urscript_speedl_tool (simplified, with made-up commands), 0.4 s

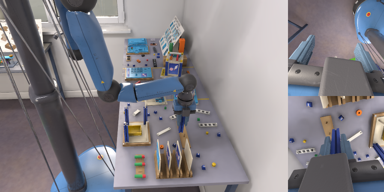R 179 688 707, 1 100 0, -100 1 -5, 23. L -498 627 1341, 0 100 0, 42 0 -91, 94. Base. Camera 846, 0 60 80, 100 0 0

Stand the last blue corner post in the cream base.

right: speedl(in_tool([-0.026, 0.227, -0.130, 0.00, 0.00, 0.00]), a=5)
right: rq_move(228)
left: speedl(in_tool([0.000, 0.000, 0.000, 0.00, 0.00, 0.00]), a=5)
left: rq_move(0)
set_base([0.000, 0.000, 0.000])
